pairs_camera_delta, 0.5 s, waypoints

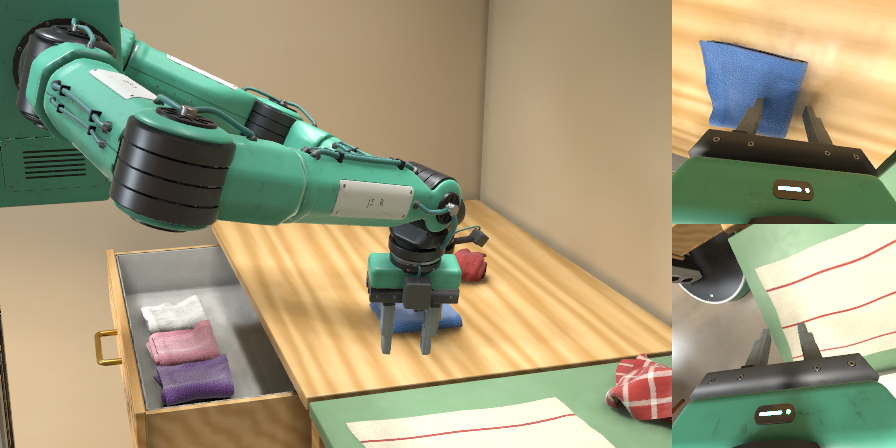R 90 154 1273, -6 89 44, 100 2 9, 40. L 159 162 1746, -6 87 49, 25 48 -84, 58. Base. Camera 846, 0 -95 -30

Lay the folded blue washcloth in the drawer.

R: position x=+1 y=+0 z=+0 rotation rx=+0.0 ry=-0.1 rz=-0.1 | L: position x=+0 y=+3 z=+3 rotation rx=+0.5 ry=-0.5 rz=+0.0 | base forward=+0 left=+0 turn_left=+0.0
